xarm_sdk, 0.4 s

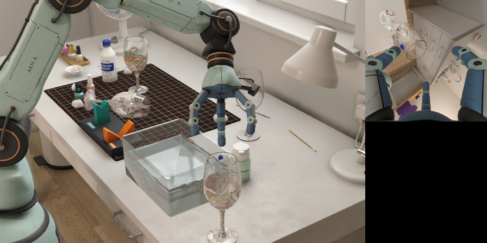R 355 -317 272, -37 -59 -71, -38 -60 70, 115, tips 0 -66 147, 57 33 147, -57 33 147. Base. Camera -274 -1229 878, 45 77 -46, 86 -52 -3
arm.set_servo_cartesian([355.3, -317.1, 271.7, 135.4, -0.2, -32.4])
arm.set_gripper_position(689)
arm.move_thumb(0.0, -65.5, 146.7)
arm.move_index(56.8, 32.6, 146.9)
arm.move_middle(-57.0, 32.9, 146.7)
base.move(0.0, 0.0, 0.0)

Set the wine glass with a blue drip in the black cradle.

arm.set_servo_cartesian([354.1, -317.6, 211.1, 135.4, -0.1, -32.3])
arm.set_gripper_position(692)
arm.move_thumb(0.0, -65.7, 146.7)
arm.move_index(57.7, 33.4, 146.6)
arm.move_middle(-57.3, 33.0, 146.7)
base.move(-0.1, -0.1, 0.0)
